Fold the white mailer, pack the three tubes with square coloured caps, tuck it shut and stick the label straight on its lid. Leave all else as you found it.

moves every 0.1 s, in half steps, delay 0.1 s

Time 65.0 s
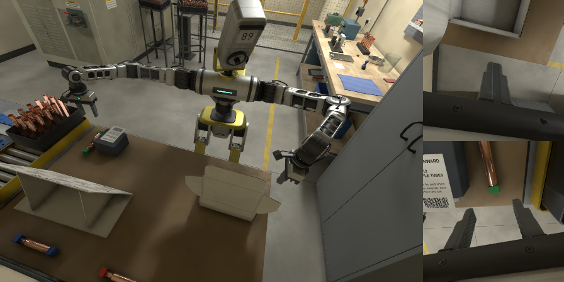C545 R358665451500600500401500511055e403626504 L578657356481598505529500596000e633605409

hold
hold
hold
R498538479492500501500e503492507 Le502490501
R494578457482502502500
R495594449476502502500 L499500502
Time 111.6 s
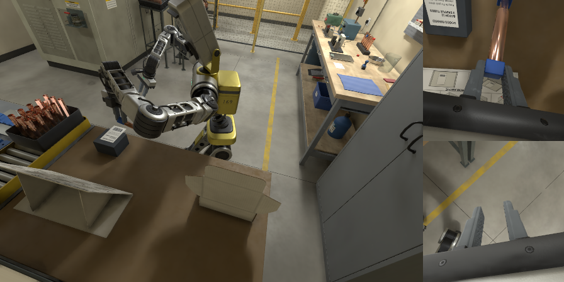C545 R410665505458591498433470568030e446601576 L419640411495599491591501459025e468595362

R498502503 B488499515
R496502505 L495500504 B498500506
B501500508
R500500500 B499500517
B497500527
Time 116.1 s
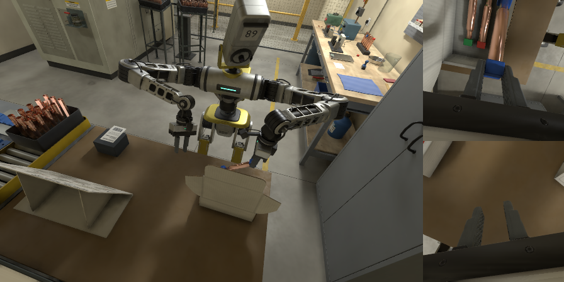C545 R479665395490591459416470454030e421601450 L553648369487599504529500596025e623599401

L499506502
L493544503e498510496
L489584502e497524490
L485598504e495534487
L487590505e492532487
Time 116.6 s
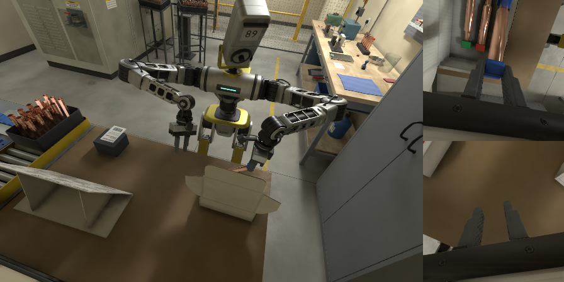C545 R479665395490591459416470454030e421601450 L552654370487599504529500596025e623602400

L490570503
L497552500
L512546497
L529548491
L537554490
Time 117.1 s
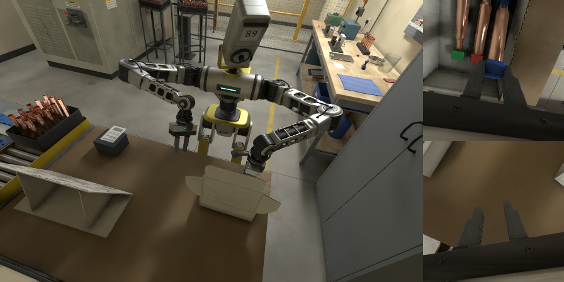C545 R479665395490591459416470454030e421601450 L550675370487599504530500596026e622609398

L534560490
L525558493e506518502
L519554494
L515546496
L511538498
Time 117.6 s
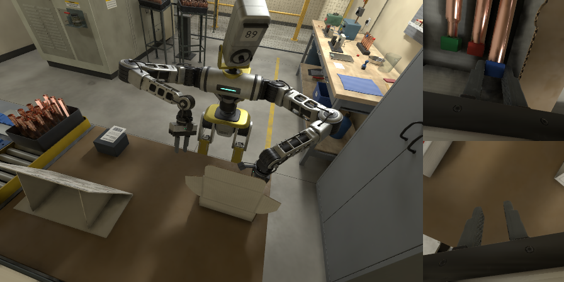C545 R479665395490591459416470454030e421601450 L558690368486599504529500596026e626616399

L506530499
L503526500
L501516498
L501506498500500497510
L500502500500500497505
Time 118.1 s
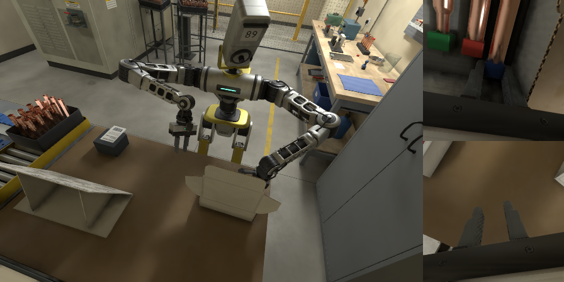C545 R479665395490591459416470454030e421601450 L559698367486599504530500596026e626619399

hold
L500500500500500500500
hold
hold
hold
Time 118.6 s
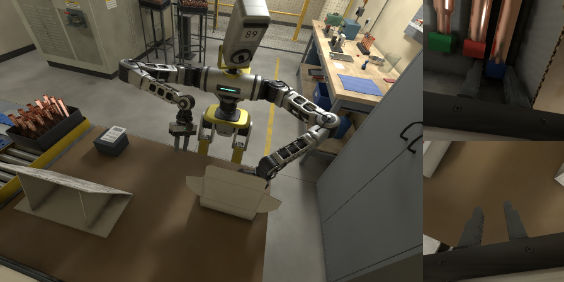C545 R479665395490591459416470454030e421601450 L559698367487599504530500596031e626619399

R497484453514474501500 L504464498
R495470408530450502504 L507428497
R494466395534444500500 L510414497e513458512
R494468405530448499500 L512416497
R497474414527452500500 L519418491
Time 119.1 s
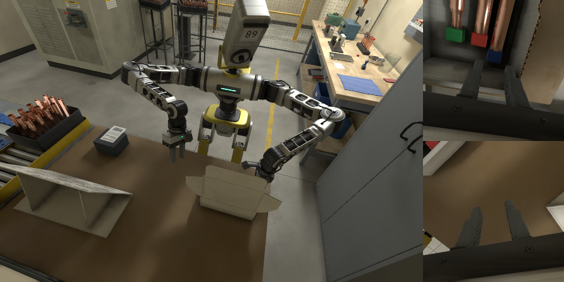C545 R478659377501597477436483425034e426601444 L561683367487599504530500596031e628614401

R505488425524456500500 L530434482
R512500432522460501500 L538446471
R512506439519464501500 L542452466500500500503
R506504460512476501500 L551450446
L560450423
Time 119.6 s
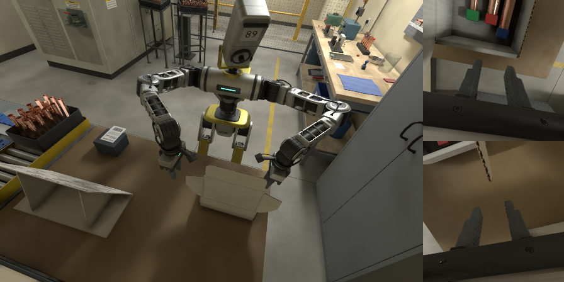C545 R480657359506600500469502405034e446605426 L571667360487599504530500596034e632609404

L560454406499500494500e467482481
L551464399500500490500e442480468
L527478401498500489500
L503494411498500489500
L490500429497500490500
